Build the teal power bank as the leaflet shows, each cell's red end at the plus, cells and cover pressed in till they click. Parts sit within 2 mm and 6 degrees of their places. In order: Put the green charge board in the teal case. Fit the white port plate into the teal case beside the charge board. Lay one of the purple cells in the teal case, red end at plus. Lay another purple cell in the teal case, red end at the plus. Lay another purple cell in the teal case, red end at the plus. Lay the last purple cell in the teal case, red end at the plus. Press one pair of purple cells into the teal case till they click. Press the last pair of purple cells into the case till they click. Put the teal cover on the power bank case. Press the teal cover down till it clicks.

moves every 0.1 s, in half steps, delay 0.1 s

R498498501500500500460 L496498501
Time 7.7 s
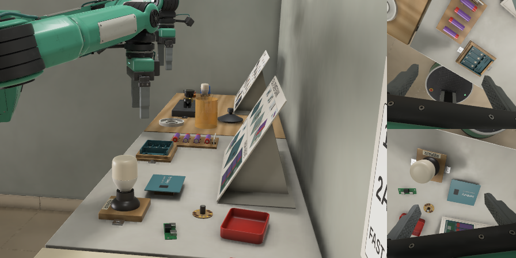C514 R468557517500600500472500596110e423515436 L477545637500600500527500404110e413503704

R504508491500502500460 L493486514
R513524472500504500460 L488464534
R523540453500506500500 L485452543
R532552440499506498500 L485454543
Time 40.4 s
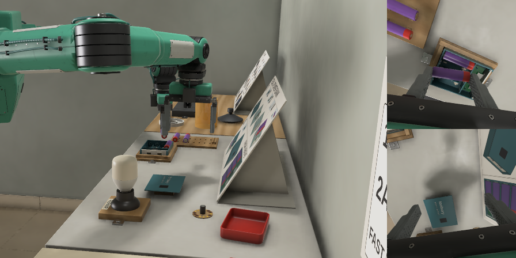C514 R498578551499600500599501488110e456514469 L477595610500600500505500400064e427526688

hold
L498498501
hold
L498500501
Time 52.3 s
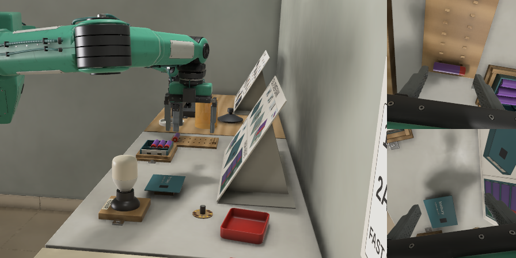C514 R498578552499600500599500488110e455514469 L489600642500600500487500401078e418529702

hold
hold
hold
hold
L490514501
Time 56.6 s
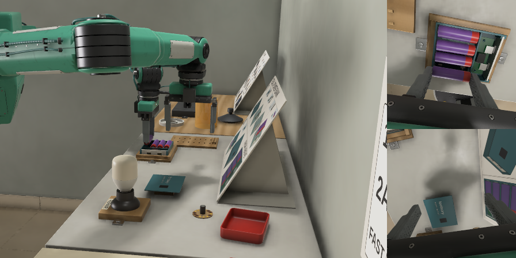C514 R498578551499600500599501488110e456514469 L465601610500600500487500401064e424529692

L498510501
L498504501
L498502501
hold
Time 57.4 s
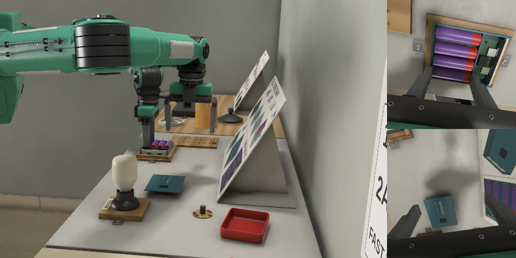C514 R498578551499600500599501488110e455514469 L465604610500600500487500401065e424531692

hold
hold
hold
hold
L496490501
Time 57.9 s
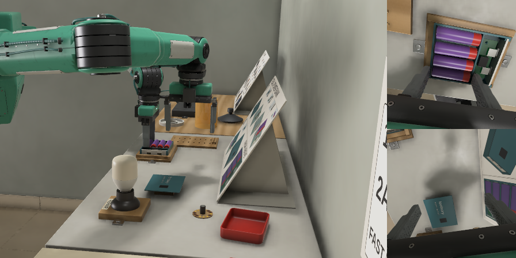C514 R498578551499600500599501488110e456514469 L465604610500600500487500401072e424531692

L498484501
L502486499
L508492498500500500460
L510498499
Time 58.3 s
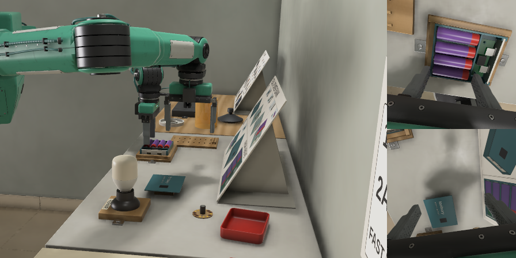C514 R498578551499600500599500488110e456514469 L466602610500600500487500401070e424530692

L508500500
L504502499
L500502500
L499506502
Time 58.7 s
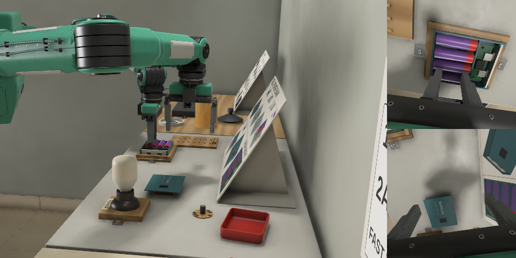C514 R498578551499600500599501488110e456514469 L468602609500600500487500401032e425530691

L499510502
L498512501
L496516501
L496522501
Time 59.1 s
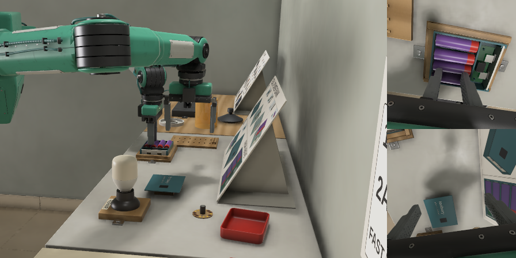C514 R498577551500600500599500488110e456514469 L468604609500600500487500401032e425531691

L496526501
L494520502
L494518502500500500500
hold
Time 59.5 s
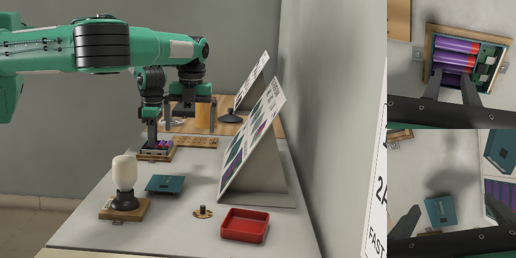C514 R498578552500600500599500488110e456514469 L468605609501600500488500401032e425532691

hold
L494508502
L494498502
L494486502
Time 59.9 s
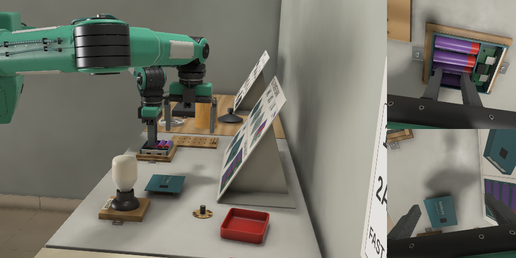C514 R498578551499600500599501488110e456514469 L468605609501600500488500401032e425532691

L498478501
L516480498
L536490497
L547498496
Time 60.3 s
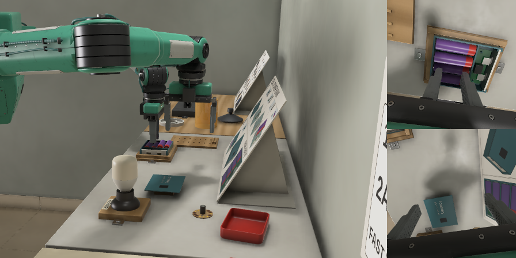C514 R498577551500600500599500488110e455514469 L471602609500600500487500401032e425530690

L545502497
L526506497
L506512500
L498514501
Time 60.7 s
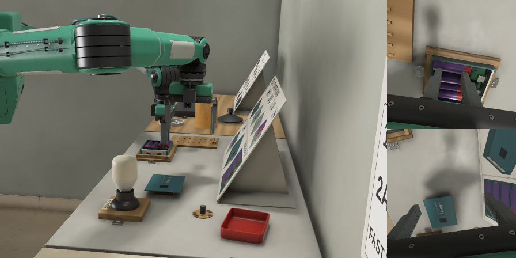C514 R498578551499600500599501488110e456514469 L479603608500600500488500401032e428531685

L496516501
L496522501
L496526501
L496520501
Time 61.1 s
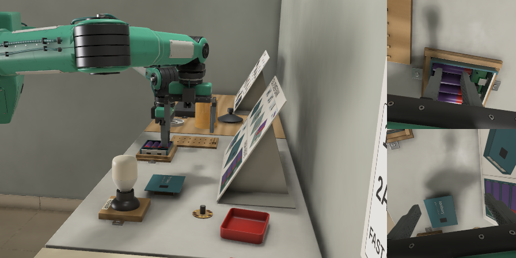C514 R498578551500600500599500488110e456514469 L479605608501600500488500401032e428532685

hold
hold
R486514479500500500494 L494502502
R469528454 L494484502
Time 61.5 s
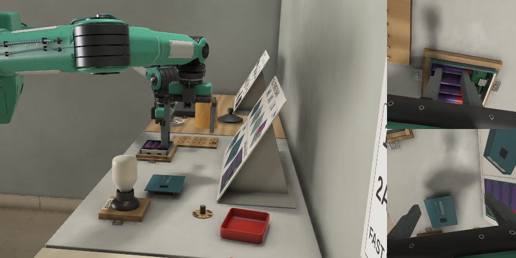C514 R498578551500600500599500488110e456514469 L479605608501600500487500401032e428533685

R455538433 L492458502
R449542423 L486434508
R446550421 L465428526
R452556428 L443434542e469456556
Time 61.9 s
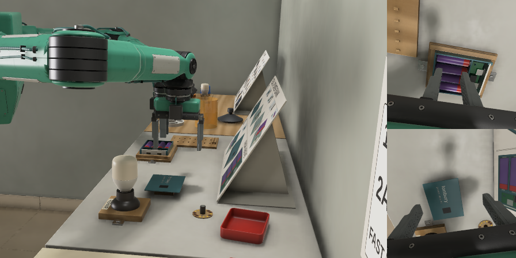C514 R489587536500600500599500488104e447519456 L477596609500600500487500401032e427528687

R466556451e463518462 L428448556e458464569
R481548476 L419466563499500502540
R492528492 L418474565499500502540
L415474564501500502540
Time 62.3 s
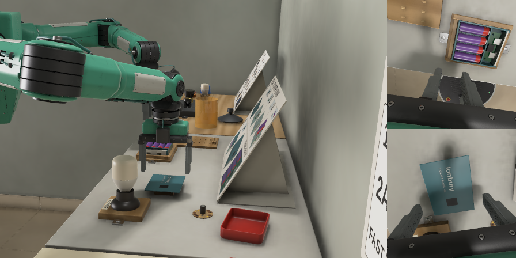C514 R483599526500600500599500488104e438523447 L461585622501600500487500401045e418521702

L414472564501500502540
L419474561501500502537
L433478551
L448484539
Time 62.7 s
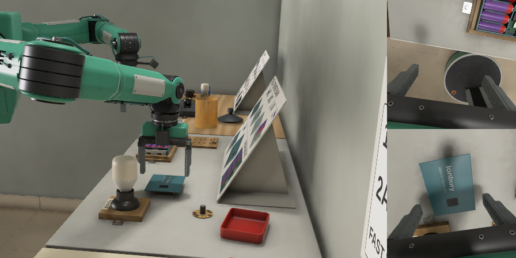C514 R482599526500600500599500488104e438524447 L444580635501600500487500401110e404518717

L472492520
L491496506
hold
hold
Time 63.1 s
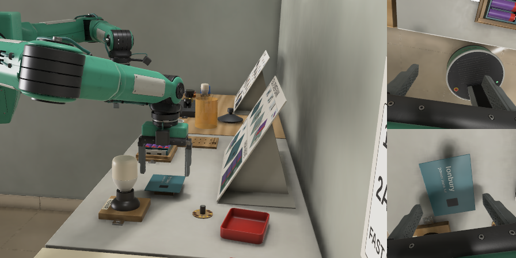C514 R483599526500600500599500488104e438524447 L439578639500600500487500401110e397517722

R499508511 L496500501
R499516521
R499520521
R498522515499500498500
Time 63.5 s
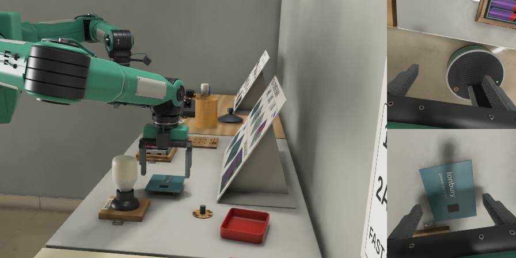C514 R483602529499600500599501488104e440524449 L439578639500600500487500401110e397517722

R498522507
R499518502
R498512501
R498506501
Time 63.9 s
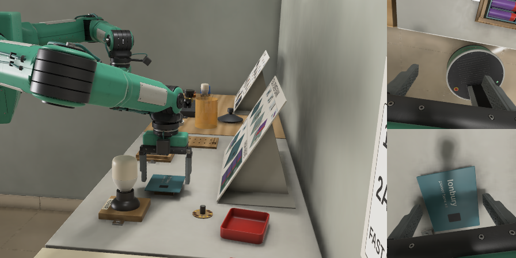C514 R483607530500600500599500488104e442526450 L439578639500600500487500401110e397517722

R498502501
hold
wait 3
R498498499
hold
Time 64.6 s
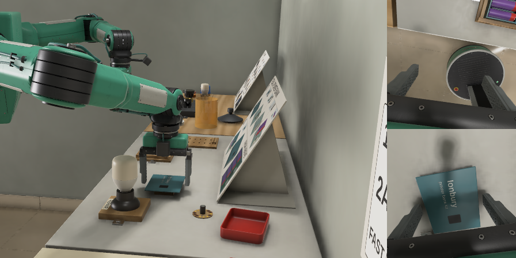C514 R483608530500600500599500488104e442527450 L439578639500600500487500401110e397517722

hold
hold
R500498500500500500460
R500498500500500500460
R498498501500500500460
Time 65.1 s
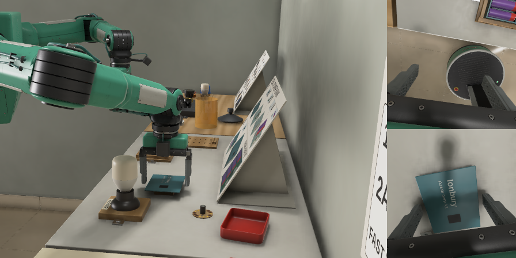C514 R483608530500600500599500488094e441527450 L439578639500600500487500401110e397517722

R498498501500500500490
R498498501500500500490
R498498501500500500490
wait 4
R498486501
R497472503
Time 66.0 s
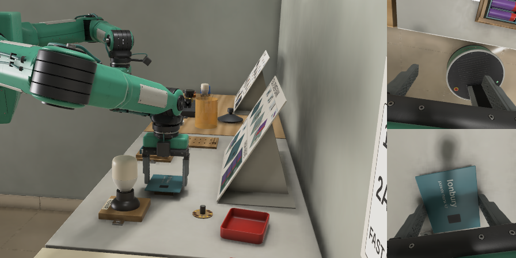C514 R483607530500600500599500488089e441527450 L439578639500600500487500401110e397517722

R496456507
R494444518
R492448548e529476530
R487460578e546478550
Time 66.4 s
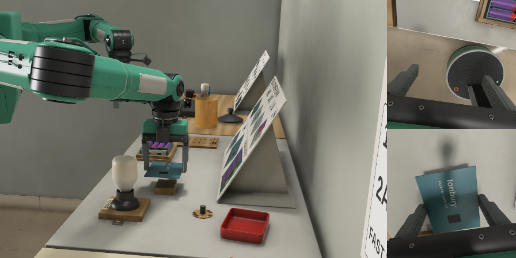C514 R483598533500600500599500488089e441524450 L439578639500600500487500401110e397517722

R486476595e557486568 Le500498500
R485492599e559494575
R483496602
R483500600
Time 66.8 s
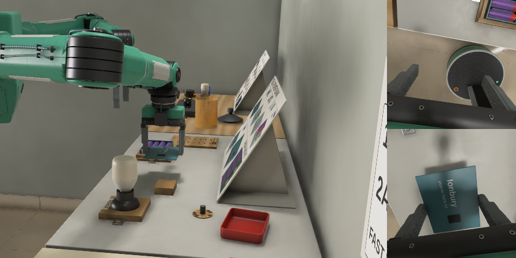C514 R480594554500600499599500488089e453520464 L439578639500600500487500401110e397516722

R483500600
R485498599
R485496599501502498500e539498591
R483498600e534496597
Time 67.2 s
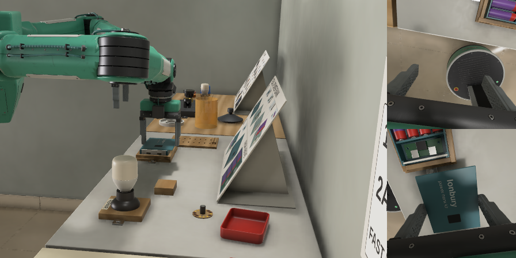C514 R476594576500600500599500488089e463521483 L439578639500600500487500401110e397516722

R483498600e528498600
R484500595
R488506573
R492512548
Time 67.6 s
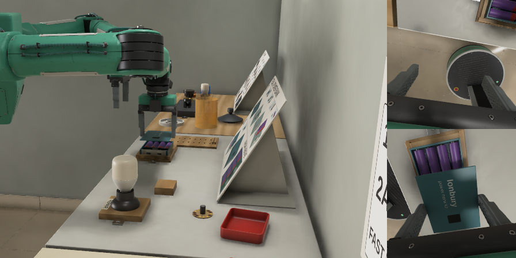C514 R473594597500600500599500487089e469520504 L439578639500600500487500401110e397517722

R495508522
R497502505
hold
hold
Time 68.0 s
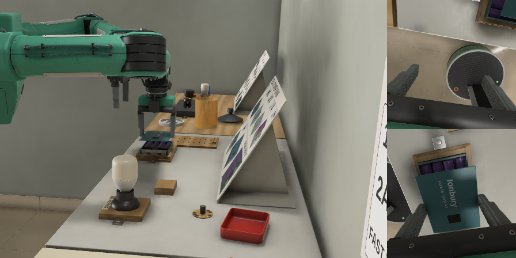C514 R472596602500600500599500487089e471522510 L439578639500600500487500401110e397517722

hold
hold
hold
R499500496
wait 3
R497504511
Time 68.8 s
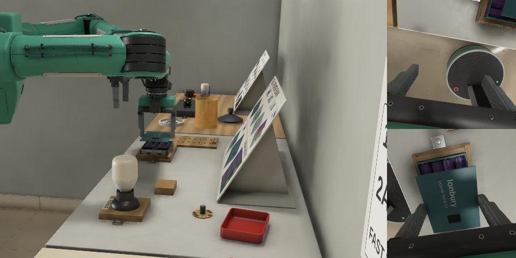C514 R472596601500600500599500487089e471522510 L439578639500600500487500401110e397517722

R495512520500498500500
R495516520
R495516514
R497516505
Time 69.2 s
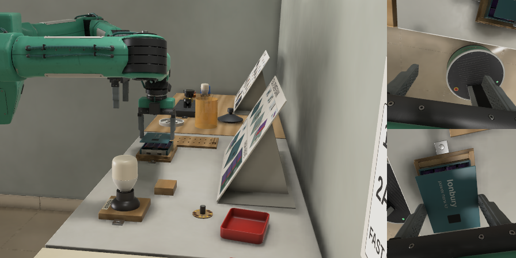C514 R472599605500600500599500488089e471524514 L439578639500600500487500401110e397517722

R500518500
R499514498
R498510499
R498504499
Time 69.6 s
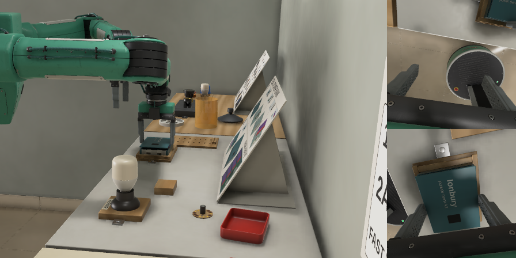C514 R472603606500600500599500488089e471526515 L439578639500600500487500401110e397517722

R498502499
hold
hold
hold
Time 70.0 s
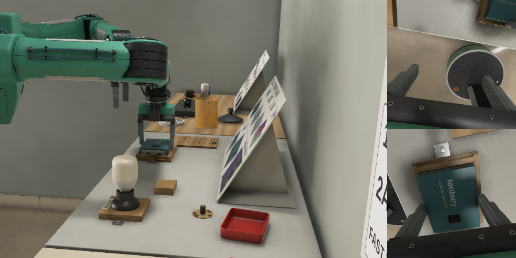C514 R471604606500600500599500488089e471527515 L439578639500600500487500401110e397517722

R500498500500500500510
R500498500500500500509
hold
hold
hold
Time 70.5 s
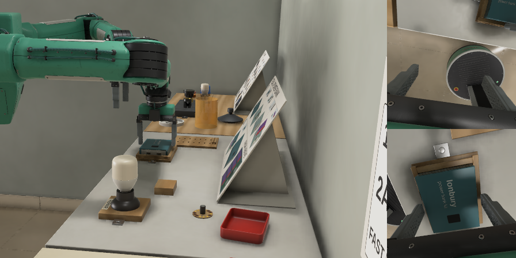C514 R472604606500600500599500488098e471527515 L439578639500600500487500401110e397517722

hold
R498488499
R498482499
R499484498
R499492498500500500460
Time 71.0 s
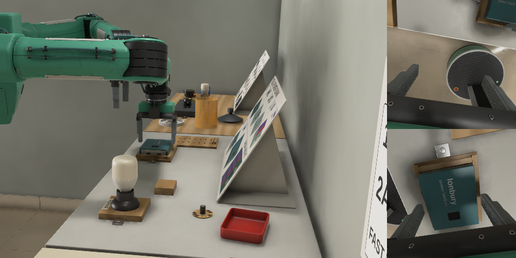C514 R472602606500600500599500488098e471526515 L439578639500600500487500401110e397517722

R498498499500500500460
R498502499500500500470
hold
R500502500
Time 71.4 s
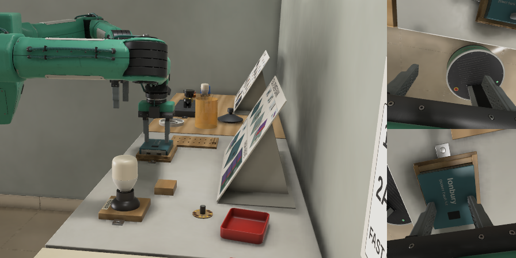C514 R472602606500600500599500488055e471525515 L439578639500600500487500401110e397517722

R500506500
R498512499
R498514499
R498516499
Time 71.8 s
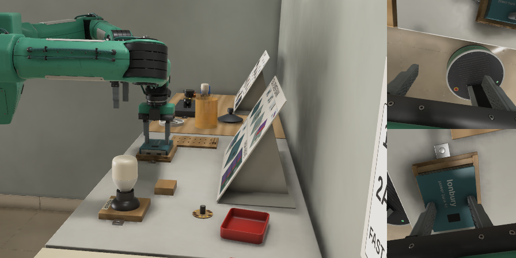C514 R472603606500600500599500488055e471526515 L439578639500600500487500401110e397517722

R498524499
R498530499
R498530499
hold
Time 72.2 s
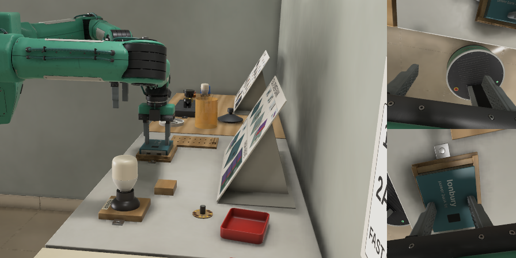C514 R472604606500600500599500488055e471527515 L439578639500600500487500401110e397517722

hold
R497510497
R497490497
R495466497
R493438498499500498540
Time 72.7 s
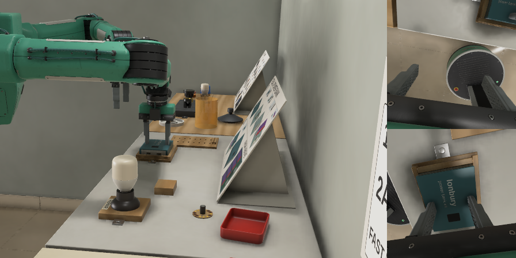C514 R472602606499600500599500488055e471527515 L439579639500600500487500401110e397517722

R489418497500500500540e498454492
R484408496500500500540e497450495
R478406494500500500523e495452489
R471412493e494452491
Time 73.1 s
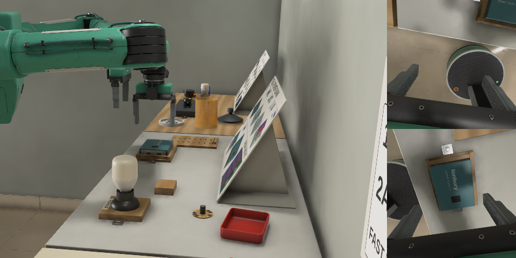C514 R468582605500600500599500488110e470515512 L439578639500600500487500401110e397517722

R473426493e494462493
R480446495
R488472495
hold
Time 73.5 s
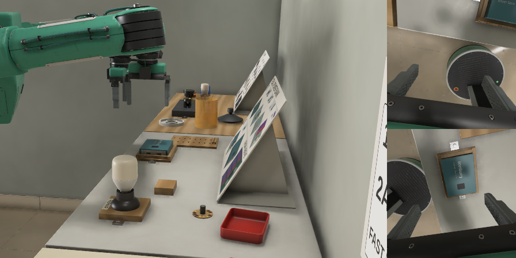C514 R464570604500600500599500488110e469509511 L439578639500600500487500401110e397517722

hold
hold
R498498499
hold
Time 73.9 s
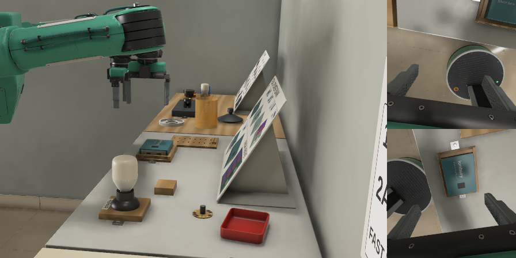C514 R464570604500600500599500488110e469508511 L439578639500600500487500401110e397517722

hold
hold
hold
hold
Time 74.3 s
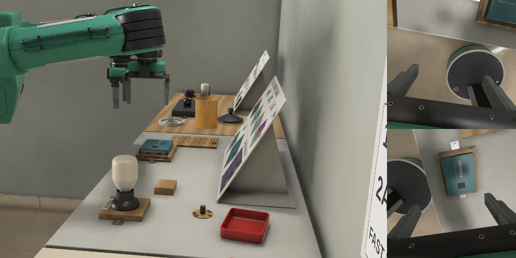C514 R464570604500600500599500488110e469508511 L439578639500600500487500401110e397517722

hold
hold
hold
hold
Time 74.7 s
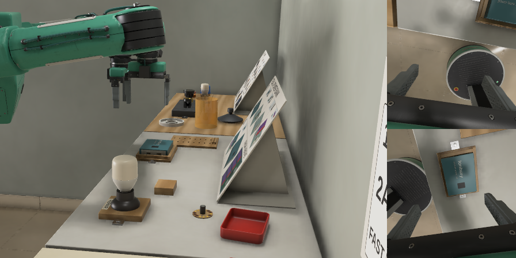C514 R464570604500600500599500488110e469508511 L439578639500600500487500401110e397517722

done
